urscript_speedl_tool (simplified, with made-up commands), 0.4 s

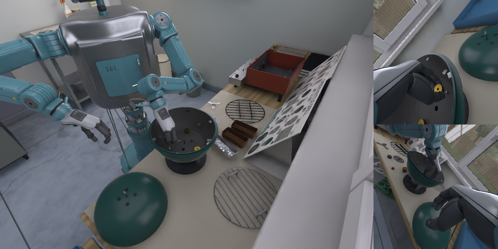R -339 489 461, 10 99 -2, 98 -10 -20, 33, tips 15 23 124, 23 71 125, 7 71 125. L -105 554 506, 0 100 0, -60 0 80, 17, tips 15 -29 124, 23 -60 125, 6 -61 126. Base. Camera 1492, -4 68 73, 100 5 0

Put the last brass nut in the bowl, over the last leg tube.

right: speedl(in_tool([0.000, 0.000, 0.000, 0.00, 0.00, 0.00]), a=5)
right: rq_move(168)
right: set_thumb([0.000, 0.000, 0.000])
right: set_index([0.000, 0.000, 0.000])
right: set_middle([0.000, 0.000, 0.000])
left: speedl(in_tool([0.003, -0.004, 0.043, 0.00, 0.00, 0.00]), a=5)
left: rq_move(251)
left: set_thumb([0.000, 0.000, 0.000])
left: set_index([0.000, 0.000, 0.000])
left: set_middle([0.000, 0.000, 0.000])
set_base([0.000, 0.000, 0.000])
